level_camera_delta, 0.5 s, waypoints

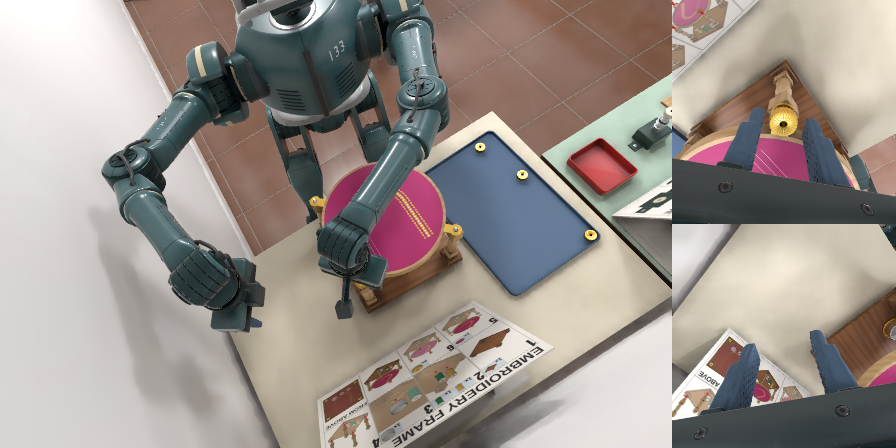R -279 704 147, 0 100 0, 3 0 100, 48. L -97 772 205, 0 100 -1, -94 0 35, 37. Base. Camera 982, -17 91 38, 98 18 0

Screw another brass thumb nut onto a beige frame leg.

R500500500 L594480512498463498506 B500500500
